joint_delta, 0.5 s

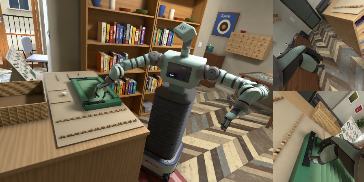R joints 56 57 -34 93 76 -124 126, 584 -352 90, -1 -1 -100, 61 -79 0, 31, tips 19 22 105, 18 76 105, 3 55 105. L joints 37 86 -17 103 106 -73 26, 519 400 163, 0 0 -100, -94 34 0, 12, tips 12 -27 104, 20 -51 105, 6 -52 105. Torso joints 192. Base. Camera 1352 296 600, -82 -41 -40, -50 86 13

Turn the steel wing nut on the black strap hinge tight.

R410570575546452779087501i500500500m500500500 L500500500500500500500499t500500500i500500500m500500500 B500500500
